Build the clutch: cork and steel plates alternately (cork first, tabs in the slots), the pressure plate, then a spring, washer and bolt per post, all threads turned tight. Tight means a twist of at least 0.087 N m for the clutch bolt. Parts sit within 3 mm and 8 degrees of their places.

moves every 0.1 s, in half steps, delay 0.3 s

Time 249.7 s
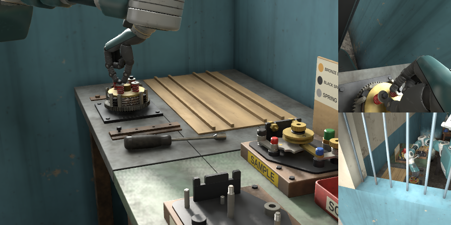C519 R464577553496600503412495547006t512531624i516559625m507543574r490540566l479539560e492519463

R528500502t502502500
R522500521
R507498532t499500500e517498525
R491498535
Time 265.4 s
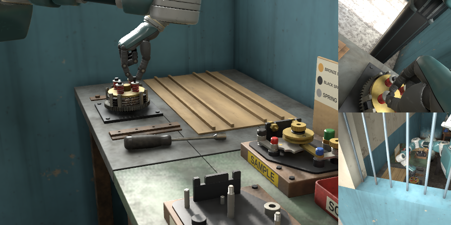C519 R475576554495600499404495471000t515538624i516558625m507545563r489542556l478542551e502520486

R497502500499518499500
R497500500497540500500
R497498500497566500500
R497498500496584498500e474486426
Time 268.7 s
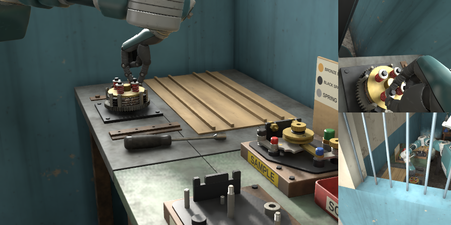C519 R476577555495600502412495547002t515534624i516560625m507543567r490542560l478540554e495519467

R493498466i500501500m499500502r500499503l500500502
R511500474t507504499m500500502
R526500490t505504499m500501502l500500501
R525502513t501501500m500500502r500500502l501500502
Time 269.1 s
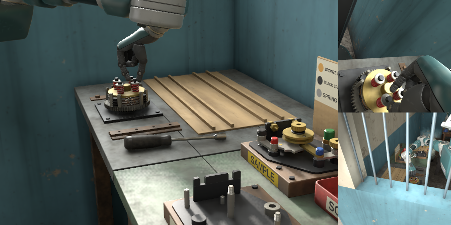C519 R473577553495600502412495547006t512531625i516560625m506543570r490540563l478539556e493518464

R514500528m500500502
R498498534t499499501m500500502
R482498527i499494499
R470498505
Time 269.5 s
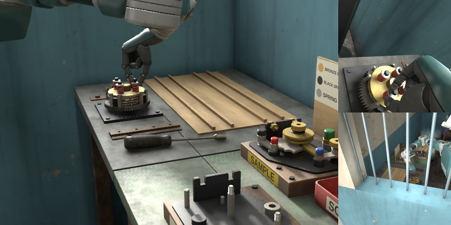C519 R477577553495600502412494546005t516534624i516565626m506543572r490540565l479539558e494518465

R468498486i500499500
R484500474l500500501
R502502469t505504499i500501500
R518502478
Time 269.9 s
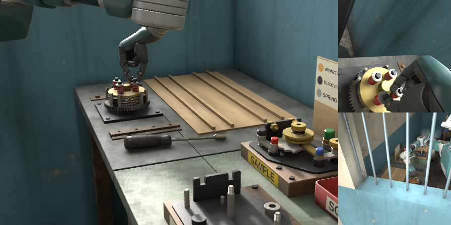C519 R473577555496600503412495547006t511530625i516560625m506543573r490540565l479540559e494519466

R528500499
R522500521m500500501r500500501
R508498533t500499500e517496528
R493498534i499497499
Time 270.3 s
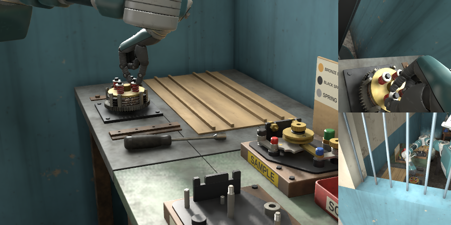C519 R476577551495600502412494547004t515534624i516561626m506544574r490540565l478540559e492519463

R475498520i500495499
R468498497
R473498479
R492500470t502502500i500501500
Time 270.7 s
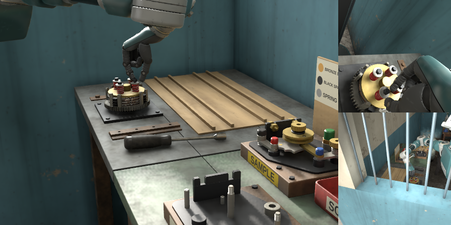C519 R475577557495600502412495547004t515533624i516560625m507543574r490540566l478540560e495518468

R510502469t506505500i500501500
R523500487t504506499
R528500507t501502500
R516500526
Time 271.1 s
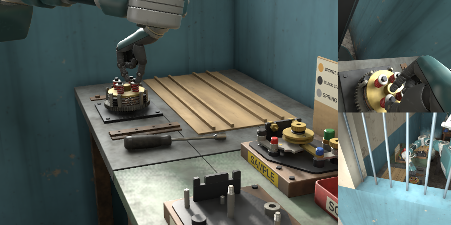C519 R474577551495600503412495547005t515532625i516560625m507544574r490540566l478540560e492518463

R502498536t499499500i499498500
R487498530
R470498511i500496499
R468498488i500499500
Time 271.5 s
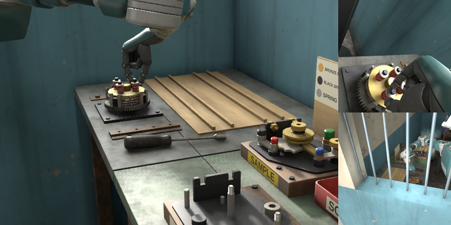C519 R477577555495600502412494547004t516534624i516563626m507544575r490540566l478540560e494519467

R479498473
R499500469t504503500i500501500
R517502474t507505500
R527502494
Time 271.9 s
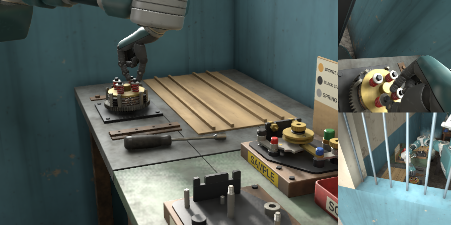C519 R473577554496600503412495547008t509529625i516560626m507544575r490540566l478540560e493519465

R525502516t501501500
R508500530e516500526
R499498538t499500500i499498500e516498526
R496498525i499494499e509498516
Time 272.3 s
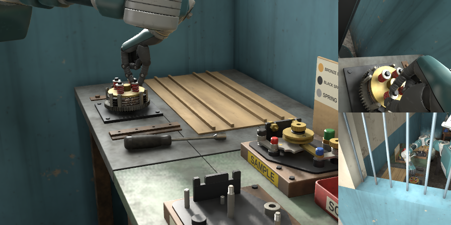C519 R477577551494600502412494546004t516534625i516562626m506544575r490540566l478540560e493519464

Ri500498500
R494498500
hold
R494500500
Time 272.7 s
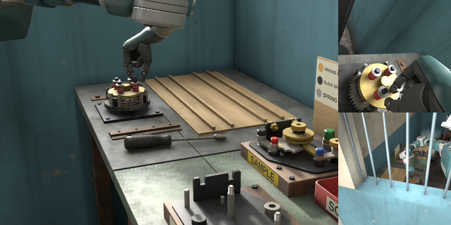C519 R477577557495600502412495547003t515534625i516560626m507544575r490540566l478540560e495518468

R483500499
R469498495
R474498483
R487500471
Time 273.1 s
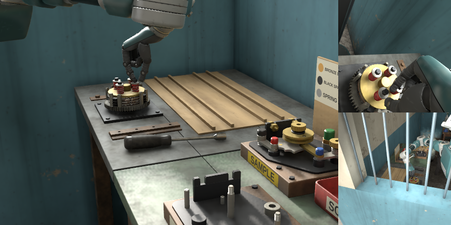C519 R476577556495600502412495547003t515534625i516560626m506544575r490540566l478540560e495519468

R506500471t506505499
R521500481
R528500504
R521502524t499500500
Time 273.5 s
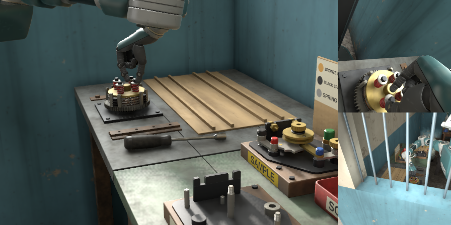C519 R474577552495600502412495547005t514532625i516560626m507544575r490540566l478540560e492518463

R502500533t499499500
R491498535i499497499
R474498516i500495498
R468498494i500499499
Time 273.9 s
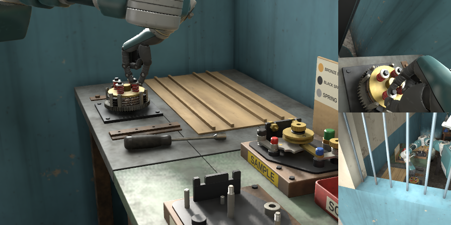C519 R477577554495600502412494547005t515534624i516564627m506544575r490540566l478540560e494519466

R477498475
R495500467
R511502474t507505500i500501501e488488478
R526502490
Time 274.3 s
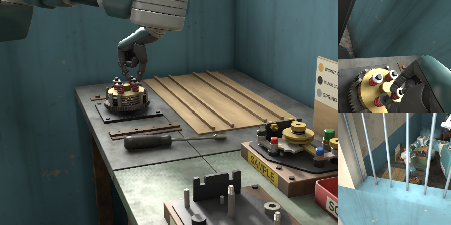C519 R473577555496600503412495547007t509529625i516559625m507544575r490540566l478540560e494519465

R526500514t501501500
R514500528
R498498534t499499500i499498499
R482498527i499494498
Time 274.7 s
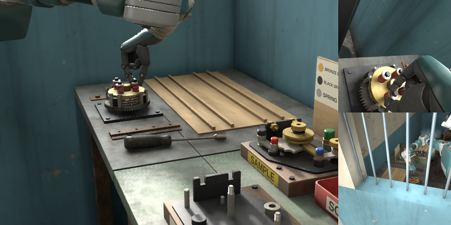C519 R477577551494600502412494546004t516534624i516562626m506544575r490540566l478540560e493518464

R470498505i500497499
R468498486
R484498474i500501500
R502500469500500500500t505504499i500501500
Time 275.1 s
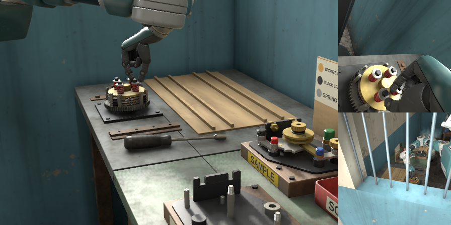C519 R474577556495600502412495547004t514533625i516560625m507544575r490540566l478540560e495518467

R518502478t507506499
R528502499t502503499
R523500520t500501500
R508498533t499499500
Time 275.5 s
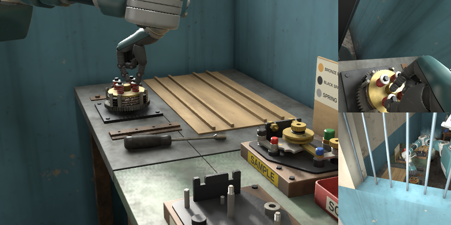C519 R475577551496600503412495547004t515533624i516560625m507544575r490540566l478540560e492518462

R493498534i499497500
R475500520i500494499
R468498497i500498500
R473498479
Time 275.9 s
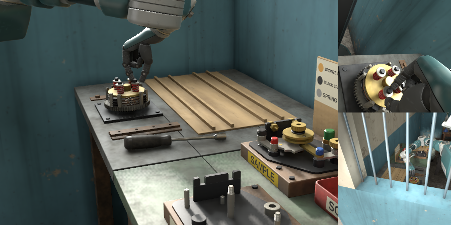C519 R477577556495600502412495547004t515533624i516562626m507544575r490540566l478540560e495519467

R492500470t502502500
R509502471t506504500
R523502487t505505500e496492493
R528500507t501501500
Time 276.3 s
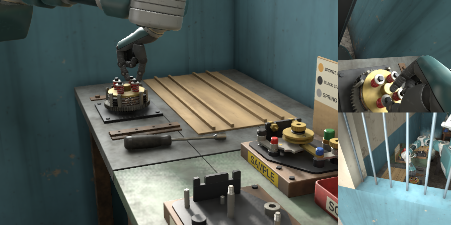C519 R473577553496600503412495547007t512530625i516560626m507544575r490540566l478540560e493519464

R517500525
R502498536
R488498532t499500500
R471498513i500496499
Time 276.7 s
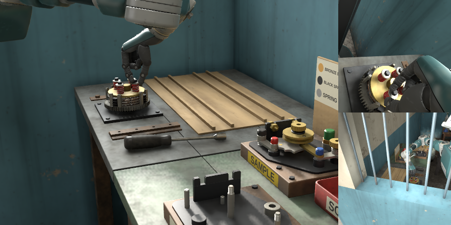C519 R477577552495600502412494546005t516534624i516564627m506544575r490540566l478540560e493518465

R468498488i500499500
R479498473
R499500469i500501500
R516502475t507505500
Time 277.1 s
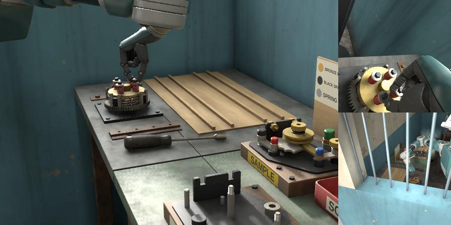C519 R474577556496600503412495547006t511531625i516560626m507544575r490540566l478540560e494518467

R527502497
R525500516t501501500
R510500529
R499498535
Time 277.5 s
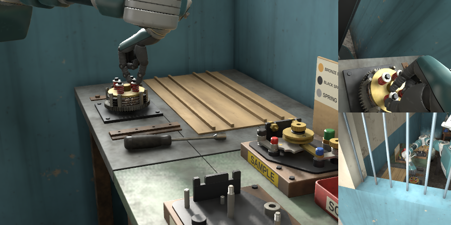C519 R476577551495600503412495547003t516534625i516561626m507544575r490540566l478540560e492518463

R494500524t499499500i499494499
R494500508
Ri500499500
hold
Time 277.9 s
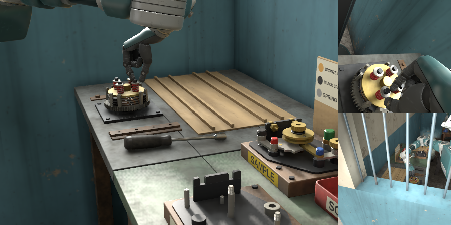C519 R477577557495600502412495547003t516534625i516561626m507544575r490540566l478540560e495519468

Ri500501500
hold
R489498499
R473498497e497492494
R471498488
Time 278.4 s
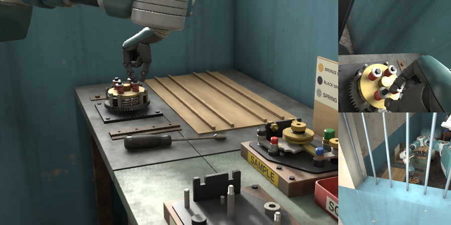C519 R477577556495600503412495547004t515533625i516560626m507544575r490540566l478540560e495519468

R481498476
R497502470t504504499
R516502475t506506499
R527502494
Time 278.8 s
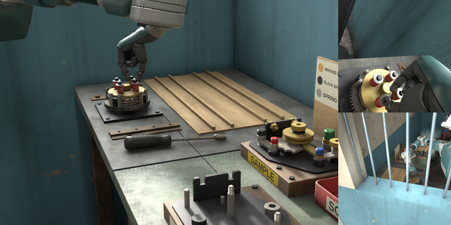C519 R473577554496600503412495547008t510529625i516560626m507544575r490540566l478540560e494518465

R526500514t500501500
R511500528t499499500
R497498535
R480500526i500494498
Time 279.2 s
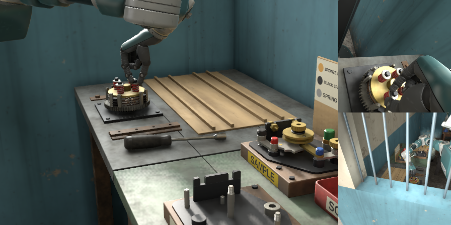C519 R477577551494600502412494546004t516534624i516562626m506544575r490540566l478540560e493518464

R469498504i500497499
R471498483i500499500
R486498469i500501500
R503500470t506504500i500501500
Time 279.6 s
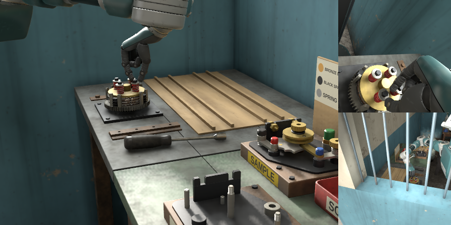C519 R474577556495600502412495547004t514532624i516559625m507544575r490540566l478540560e495519467

R521502481
R528502502t502502500
R522500521
R505500533t499499500e517496528
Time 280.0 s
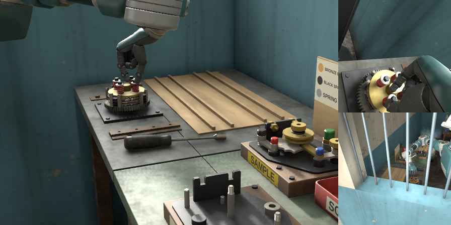C519 R475577551496600503412495547003t515533624i516560625m507544575r490540566l478540560e492518462

R491502535e514498525
R475504517i499499500
R466498495
R474496477
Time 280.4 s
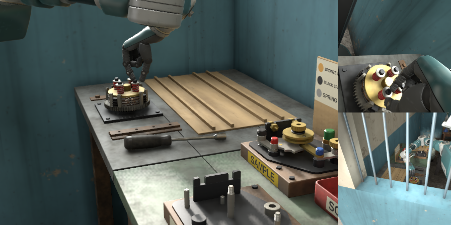C519 R476577556495600502412495547004t515533624i516561625m507544575r490540566l478540560e495518467

R493500468
R511502474t506506499
R526500490t504505499
R526500509t501501500
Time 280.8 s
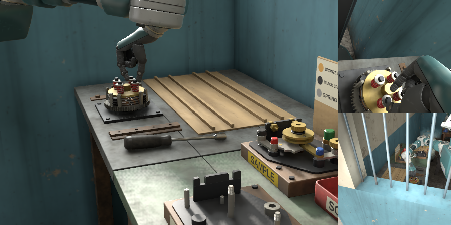C519 R473577553496600503412495547007t512530625i516560625m507544575r490540566l478540560e493518464

R516500526
R501500534
R484502530
R470500508i500498500
